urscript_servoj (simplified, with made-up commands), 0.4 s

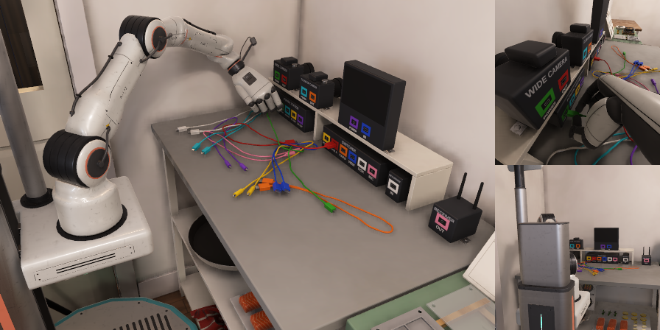R joints -39 47 66 -72 85 129, 752 320 894, 52 9 -85, 8 -99 -6, 0, tips 24 51 154, 26 80 157, 9 64 89, -14 61 80, -32 60 72. Torso joints 436. Base. Camera 55 -946 1504, 36 78 -51, 91 -42 -1
servoj([-0.6797, 0.8201, 1.1552, -1.2634, 1.4889, 2.2515])
rq_move(255)
set_thumb([0.024, 0.051, 0.154])
set_index([0.026, 0.080, 0.157])
set_middle([0.009, 0.064, 0.089])
set_ring([-0.014, 0.061, 0.080])
set_little([-0.032, 0.060, 0.072])
set_torso([0.436])
set_base([0.000, 0.000, 0.0000])

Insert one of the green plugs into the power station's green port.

servoj([-0.6785, 0.8518, 1.0973, -1.2674, 1.5364, 2.2249])
set_thumb([0.030, 0.080, 0.137])
set_index([0.033, 0.052, 0.137])
set_ring([-0.014, 0.062, 0.080])
set_little([-0.031, 0.059, 0.072])
